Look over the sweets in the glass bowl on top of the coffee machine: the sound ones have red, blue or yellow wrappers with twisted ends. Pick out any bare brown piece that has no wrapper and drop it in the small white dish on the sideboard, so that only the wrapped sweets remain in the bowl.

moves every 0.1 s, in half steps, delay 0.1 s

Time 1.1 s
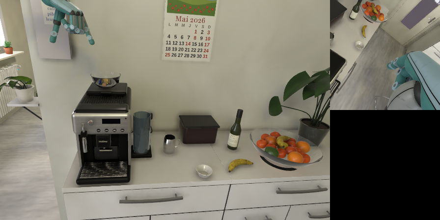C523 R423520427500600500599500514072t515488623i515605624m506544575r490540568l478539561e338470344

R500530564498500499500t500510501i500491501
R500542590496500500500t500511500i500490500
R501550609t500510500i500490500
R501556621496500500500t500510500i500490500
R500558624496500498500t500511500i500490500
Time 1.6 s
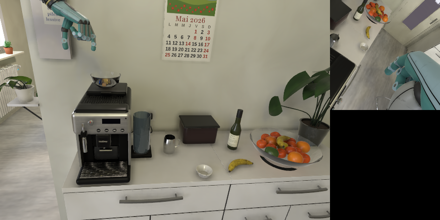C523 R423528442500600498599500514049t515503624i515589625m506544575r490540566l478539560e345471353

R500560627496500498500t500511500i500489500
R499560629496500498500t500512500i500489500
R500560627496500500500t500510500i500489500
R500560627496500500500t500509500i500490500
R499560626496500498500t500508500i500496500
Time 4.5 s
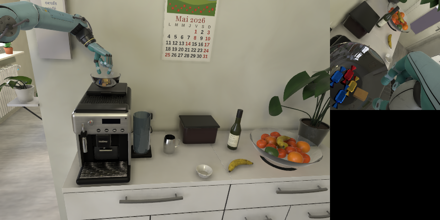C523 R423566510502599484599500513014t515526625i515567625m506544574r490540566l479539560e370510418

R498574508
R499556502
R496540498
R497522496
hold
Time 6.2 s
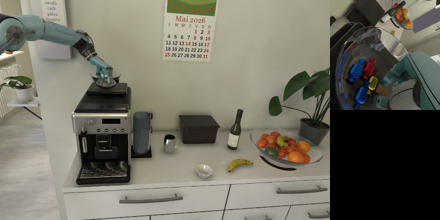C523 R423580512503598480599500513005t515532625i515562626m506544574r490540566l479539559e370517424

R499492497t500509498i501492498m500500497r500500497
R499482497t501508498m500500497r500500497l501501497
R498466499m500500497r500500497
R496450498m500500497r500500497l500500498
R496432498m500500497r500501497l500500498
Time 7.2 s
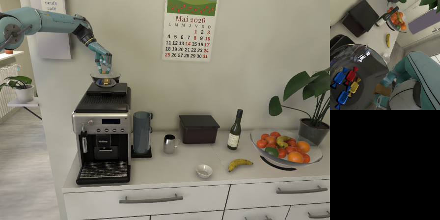C523 R423562512503598480599500513004t515533624i515561626m506544565r490541558l478541552e369516424

R499486497
hold
hold
hold
R520494488501500498500
R544492476502500496500
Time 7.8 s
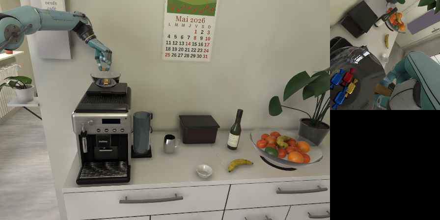C523 R423560512503598480599500513004t515533624i515561626m506544565r490542558l478541552e368516424

R577490462505498496500e538474463
R601490451506496492500e546466452
R616494444509494491500
R622496440510492490500
R626498438511492488500
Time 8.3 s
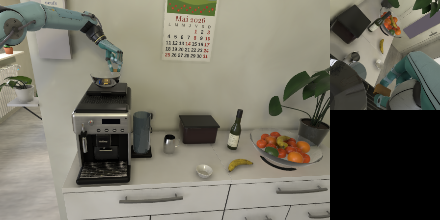C523 R441559504507598483599495515004t515533624i515561626m506544565r490542558l478541552e375512417

R628498439512492486500
R628500439512492486500
R628502439511492488500
R628508439511492488500
R628512439511492488500
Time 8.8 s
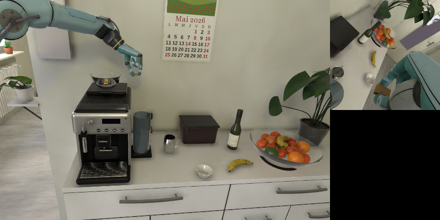C523 R470560491517598492597485521004t515533624i515561626m506544565r490542558l478541552e386506405

R628516439509492487500
R625522440508492489500
R624528441508492489500
R624534441510494490500e564530468
R624538441510494490500
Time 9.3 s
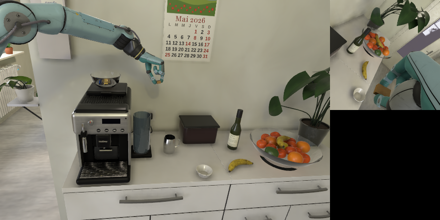C523 R494565481524597498594477525004t515533624i515561626m506544565r490542558l478541552e395508400

R621544442509494491500
R619550443507494490500
R618552445507496490500
R618554445506496492500
R617558447506496492500
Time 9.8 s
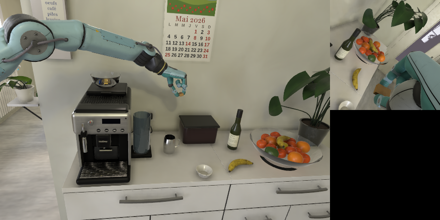C523 R519574470530595505592470527004t515533624i515561626m506544565r490542558l478541552e408517394

R617560447506496492500
R612564446506496492500
R603574451506496492500
R586582457506496494500
R558580472
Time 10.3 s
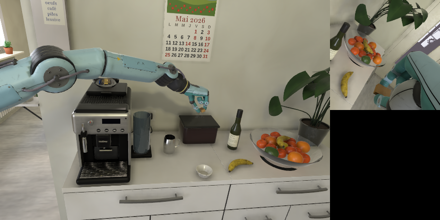C523 R543588460534593509589465528004t515533624i515561626m506544565r490542558l478541552e423536390

R532568483
R513542493
R505522496501500498500
hold
hold
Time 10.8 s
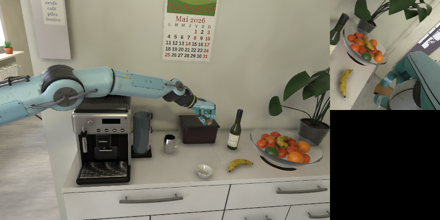C523 R549599458535593511588463528004t515533624i515561626m506544565r490542558l478541552e428548389

hold
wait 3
R495496502
hold
hold
hold
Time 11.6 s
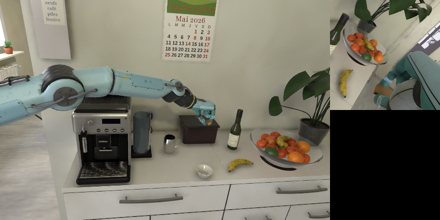C523 R549599458536593511588463528004t515533624i515561626m506544565r490542558l478541552e428548389

hold
R498498499
R498506499e500506500
R498518499e501514503
R498530499e499522506
R498542499e497530510
R498552499e498536512
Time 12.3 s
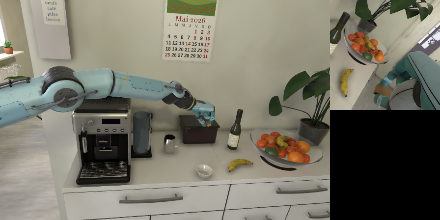C523 R549603458535593511588463528004t515533624i515561626m506544565r490542558l478541552e428551390

R498562499e498542512
R498570499e500546513
R498570499e500546513
R498560499e498542512
R498552499e499540511
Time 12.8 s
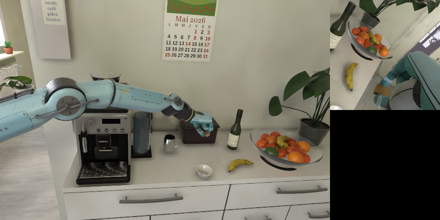C523 R549615458535593511588463528004t515533624i515561626m506544565r490542558l478541552e427558392

R498552499e499540511
R498548499e500538509
R498546499e498536508
R498544499e498536508
R496546498e498536508
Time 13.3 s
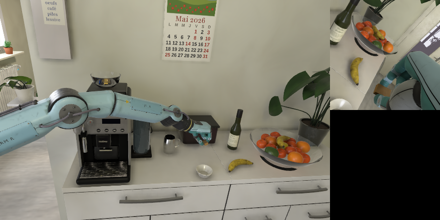C523 R549626458536593511588463528004t515533624i515561626m506544565r490542558l478541552e427566395

R496550498e497538510
R496548498e497538510
R498550499e497542510
R498550499e499542511
R498550499e500542509
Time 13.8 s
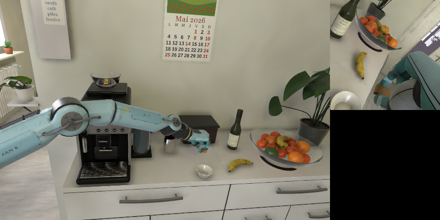C523 R549638458536593511588463528004t515533624i515561626m506544565r490542558l478541552e427575397

R496548498e497540510
R496548500e497542510
R496554500e496546512
R496556498e498548512
R498550499e496546512
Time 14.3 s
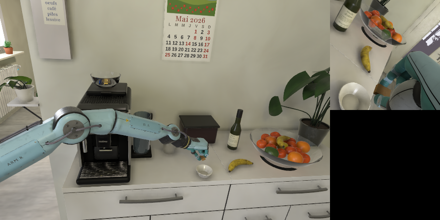C523 R549648458536593511588463528004t515533624i515561626m506544565r490542558l478541552e426582399

R496540498e495538509
R496526500e496528507
Re497516505
hold
R498500499
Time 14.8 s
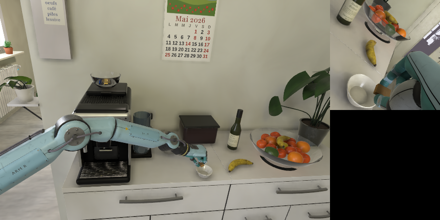C523 R549656458536593511588463528004t515533624i515561626m506544565r490542558l478541552e426589400

hold
hold
R513502509
R530506520
R548520533
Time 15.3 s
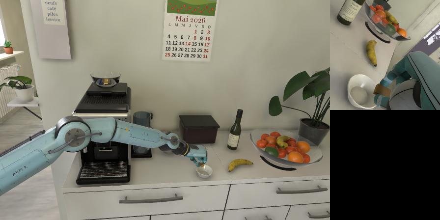C523 R550656459536593511588463528004t515533624i515561626m506544565r490542558l478541552e426590400

R558532535501498498500
R545548526
R527558512
R509552505
R502542501
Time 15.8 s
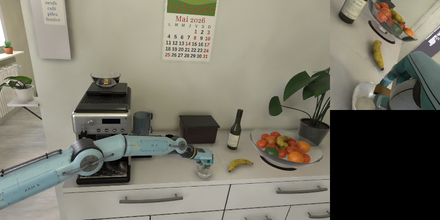C523 R558665465536593511588463529004t515533624i515561626m506544565r490542558l478541552e435611399

R500524500
R498510499
hold
hold
hold
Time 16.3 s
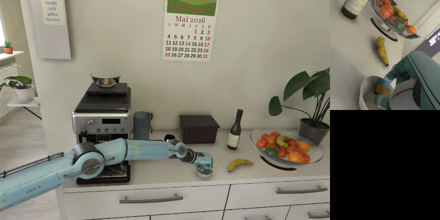C523 R559670465536593512588462529004t515533624i515561626m506544565r490542558l478541552e436615400

hold
hold
R499498497
Rt502507498m500501499r500501500
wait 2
R498496499t501506498i501494498
R498494499t500502500i500498500
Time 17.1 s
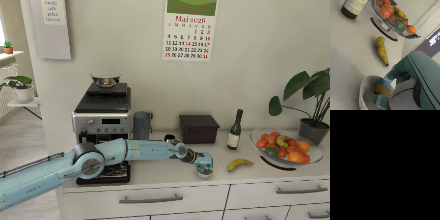C523 R559670464536593512588462529005t516533624i515561626m507545564r490542558l478541552e436616400

R498490499t499500500i500501500
R496482498t500499500
R493464496i500501500
R490446497t500499500
R487418495t500497500i500503500
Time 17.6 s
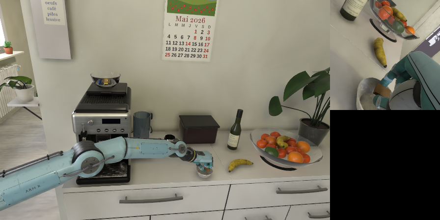C523 R558667464536593512588462529008t516531625i515563626m507545564r490542558l478541552e435614400

R485398494t500494500i500506500m500499503r500500502l500500502
R482388495t500491500i500509500m500498504r500500503l500499504
R482394495t500490500i500510500m500500503r500498505l500499503
R484414496t500489500i500510500m500498504r500499504
R489436494t500491499i500508499m500500506r500500502l500500502
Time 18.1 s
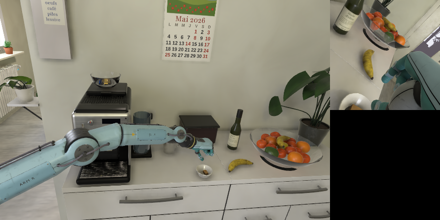C523 R556648464536593512588462529023t515521625i515574626m507544568r490541562l478540555e432601398

R493462496r500500502
Rt500497500r500500502
Rl501500502
Rm500500501r500500501
Rr500499501
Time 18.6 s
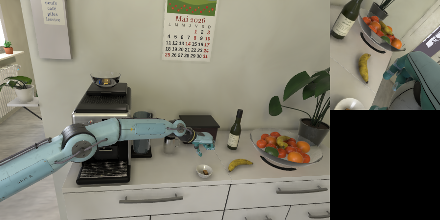C523 R555641463536593512588462529034t515513624i515580625m507544574r490541565l478540558e431596397

Rl500499501
Rr500499501
hold
hold
Rl501500500
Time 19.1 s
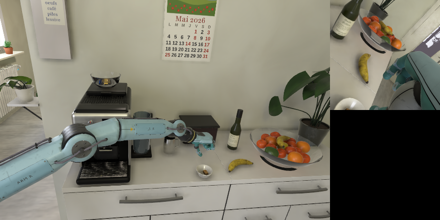C523 R555641463536593512588462529034t515513624i515580625m506543574r490540566l478539559e431596397

hold
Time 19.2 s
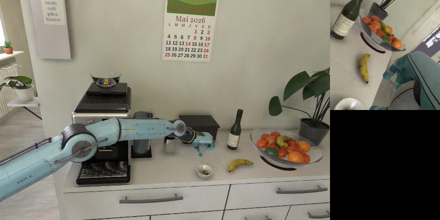C523 R555641463536593512588462529034t515513624i515580625m506543574r490540566l478539559e431596397

hold
R498496499
done
